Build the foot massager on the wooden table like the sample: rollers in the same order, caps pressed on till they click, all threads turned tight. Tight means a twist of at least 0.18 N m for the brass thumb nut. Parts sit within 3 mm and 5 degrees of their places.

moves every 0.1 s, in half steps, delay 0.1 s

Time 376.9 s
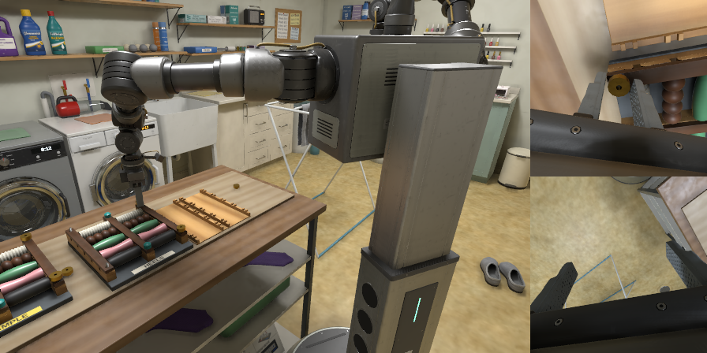C523 R593535542500600500407500464110e655460557 L396628488500600500542500409031e419523443

L500500500500406500500
L500500500500378500500
L500500500500378500500
L500500500500378500500e500504498
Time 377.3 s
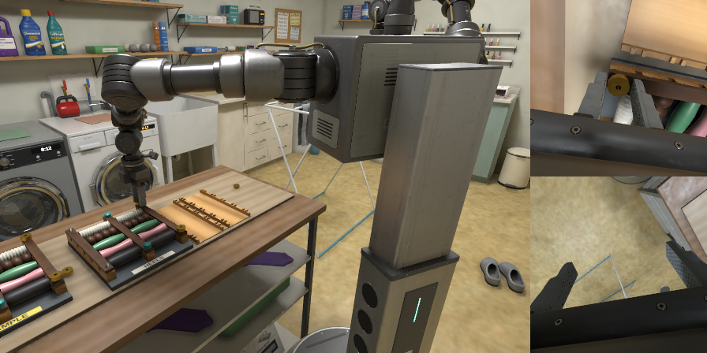C523 R593535542500600500407500464110e655460557 L396628488500600500587500451031e419525442

L500500500500378500500
L500500502500376500500
L500500500500376500500
L500498500500376500500
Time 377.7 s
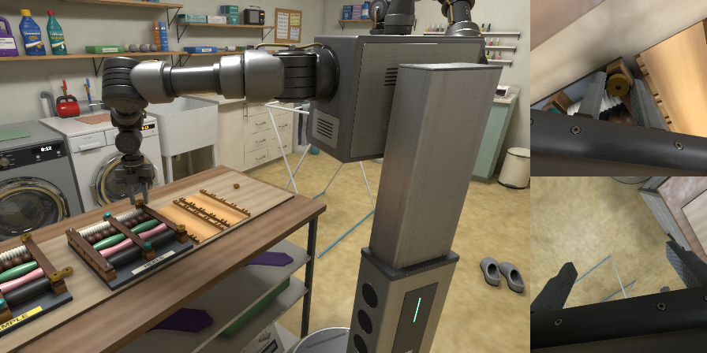C523 R593535542500600500407500464110e655460557 L396629488500600500595500532031e419527441

L500498498500378500500
L500500498500378500500
L502500500500376500500
L502500502500376500500e500502500
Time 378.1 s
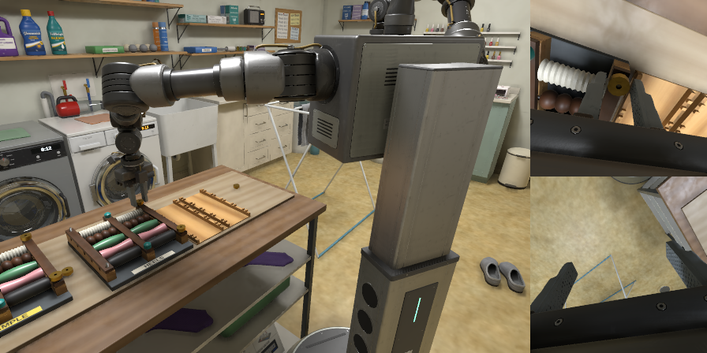C523 R593535542500600500407500464110e655460557 L396628487500600500548500588031e419529440

L500500500500376500500
L500500502500378500500
L500500500500378498500
L500500500500378498500
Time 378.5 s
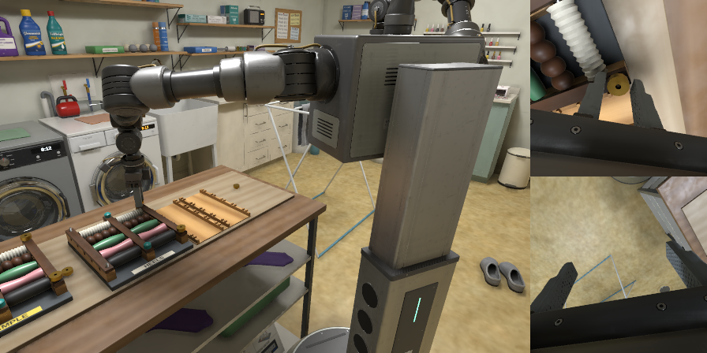C523 R593535542500600500407500464110e655460557 L396628488500600500456500590031e419530439

L500500500500378500500
L500498500500378500500
L502498500500376500500
L502500500500376500500e500502500
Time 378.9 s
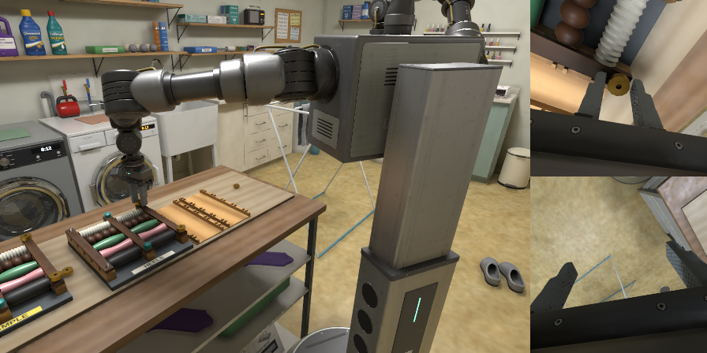C523 R593535542500600500407500464110e655460557 L396628488500600500404500527031e420532438

L500500500500384500500
L500500500500418500500
L500500500500458498481
L500500500500486500500
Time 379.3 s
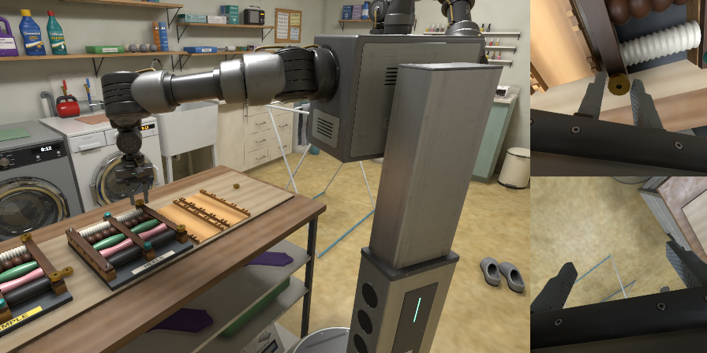C523 R593535542500600500407500464110e655460557 L396628487500600500408500461031e420533438

hold
hold
L502500500500508500500
L502500500500550500500
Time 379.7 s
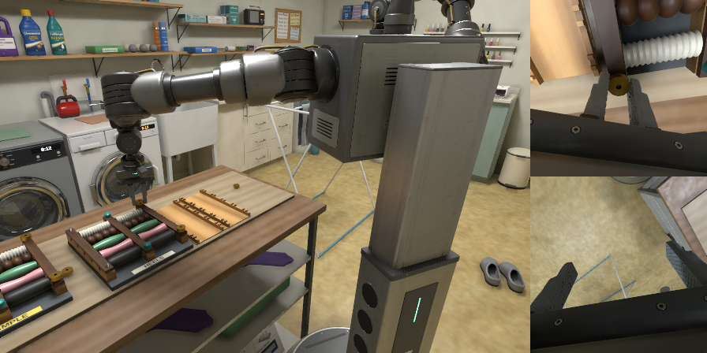C523 R593535542500600500407500464110e655460557 L396628488500600500409500458023e420533438

L502500500500596500500
L502500500500624500500
L502500500500630500500
L500500500500632500500
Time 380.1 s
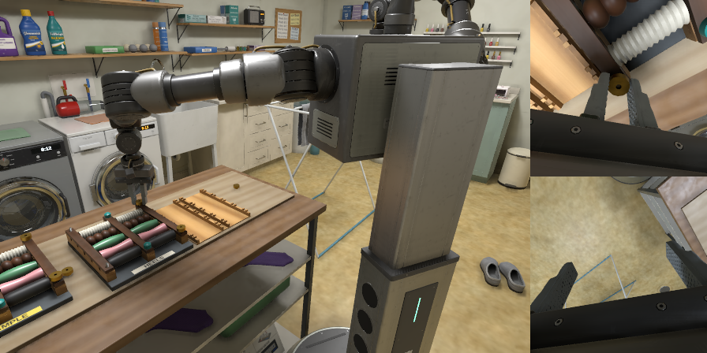C523 R593535542500600500407500464110e655460557 L396629488500600500400500509023e420532439

L500498500500630500500e499486504
L500498500500630500500
L500498500500630500500
L500498500500630500500
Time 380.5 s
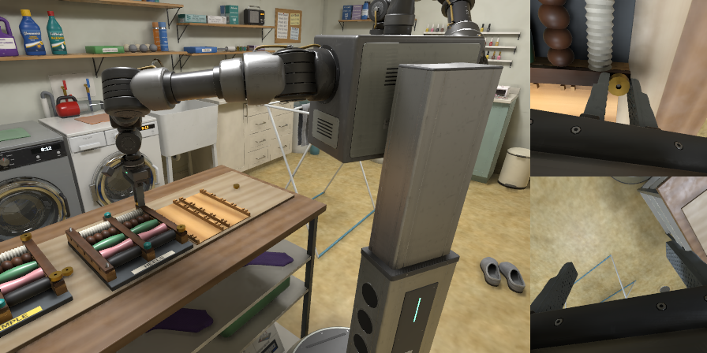C523 R593535542500600500407500464110e655460557 L396629487500600500455500589023e419530440

L500498500500630500500
L500498500500630500500
L500498500502632500500e498488502
L500498500502630500500
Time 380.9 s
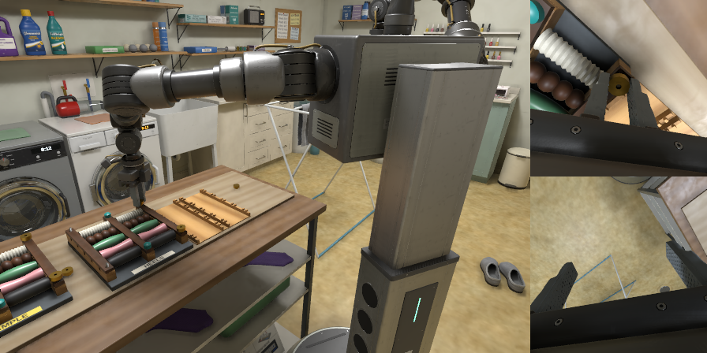C523 R593535542500600500407500464110e655460557 L396629487500600500541500591023e419528440

L500498502502630500500
L500498502502630500500
L500498502502630500500e501484504
L500498500500632502500
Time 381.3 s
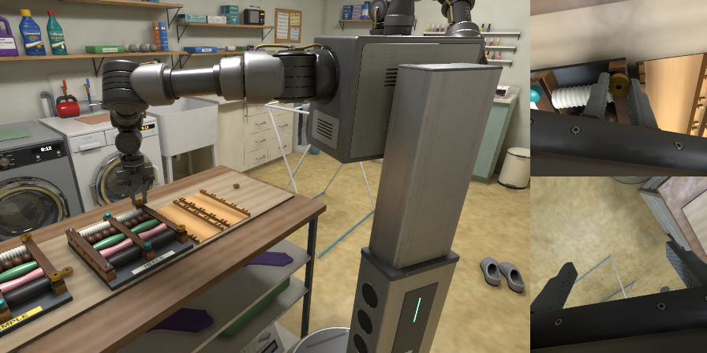C523 R593535542500600500407500464110e655460557 L396629487500600500593500536024e419527441

L502498500500624502500
L502500500500586500500
L500500500500546498500
L500500498500516500500
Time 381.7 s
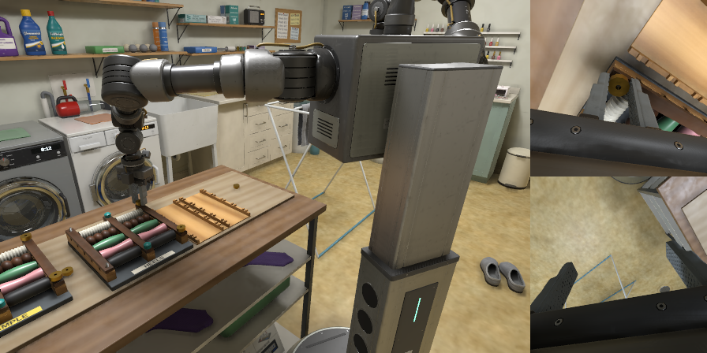C523 R593535542500600500407500464110e655460557 L396628488500600500590500456024e419525442

hold
hold
L500500500500502500500
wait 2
L500500500500502500510
L500500498500502500509
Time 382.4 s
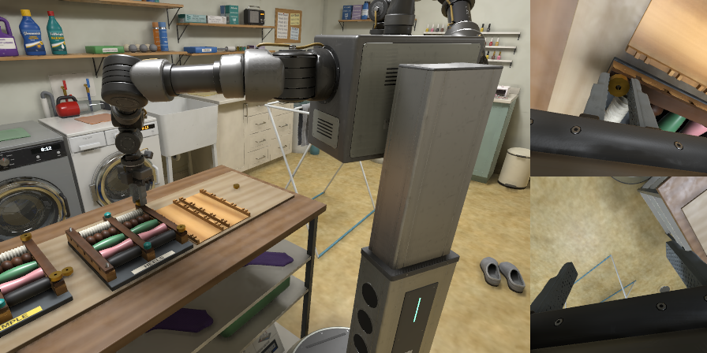C523 R593535542500600500407500464110e655460557 L396628488500600501588500453024e419525442

hold
hold
hold
hold
hold
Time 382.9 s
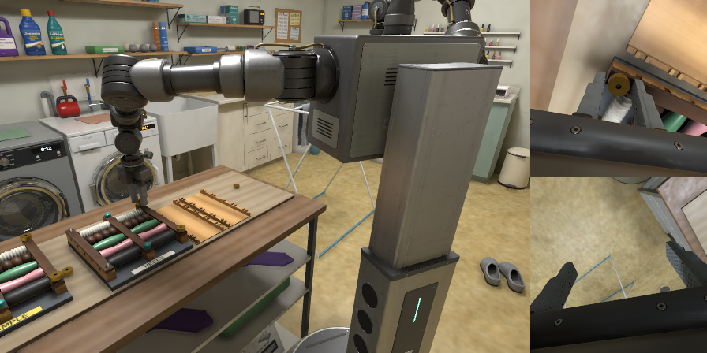C523 R593535542500600500407500464110e655460557 L396628487500600500588500452033e419525442

hold
L500484500
L507470505500498500507
L534470528500492500500
L566482552500482500500
L590492571500474500500
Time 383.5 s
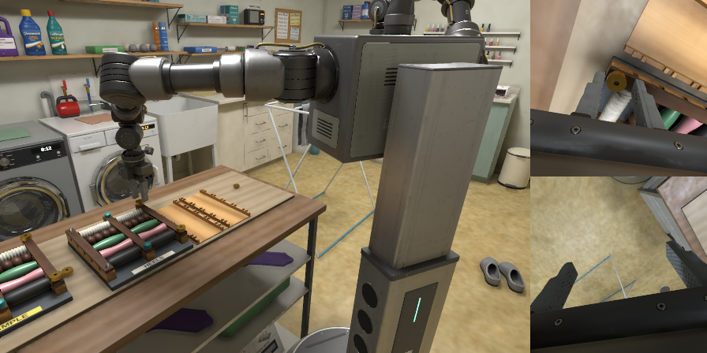C523 R593535541500600500407500464110e655460557 L400624491500600501590500455040e419523442

L595498574498470500500
L597500576500468500500e507498564
L595500574500466500500
L597498574500466498500
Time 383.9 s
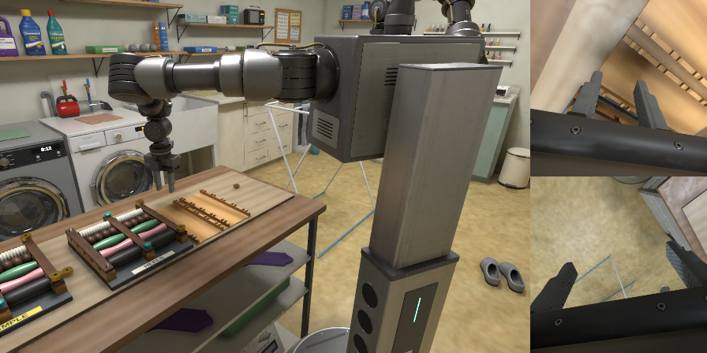C523 R593535542500600500407500464110e655460557 L416624504500600500596500472040e420524451

L597500574500466498500
L597500576500466500500
L597500576500466500500
L598498578500468500500
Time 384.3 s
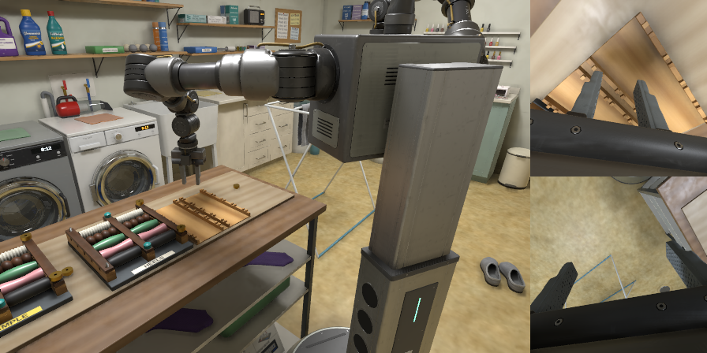C523 R593535542500600500407500464110e655460557 L438623520500600500600500498040e425526471

L595500574500468500500
L597500574500466500500e548508592
L595502574502466500500e554510591
L590514569502468500500e556518582
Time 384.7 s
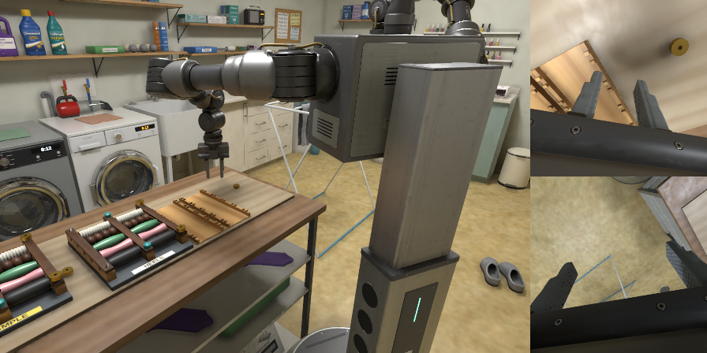C523 R593535542500600500407500464110e655460557 L457624535500600500598500521040e434528489

L581530563500470500500
L553546540500474498500
L524546519500482500500
L505532503502490500500
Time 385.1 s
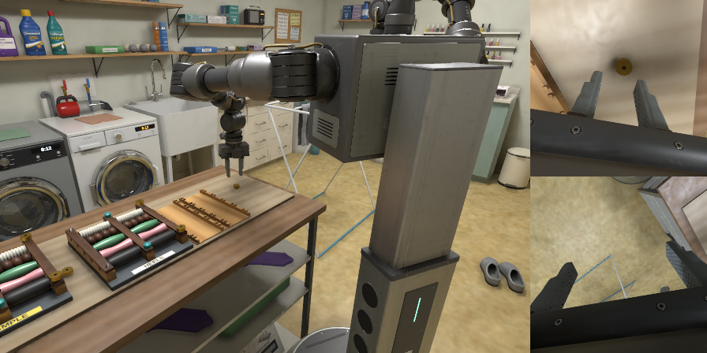C523 R594535542500600500407500464110e655460557 L471630546500600500592500540040e443535500

hold
hold
L500500500
L500500500
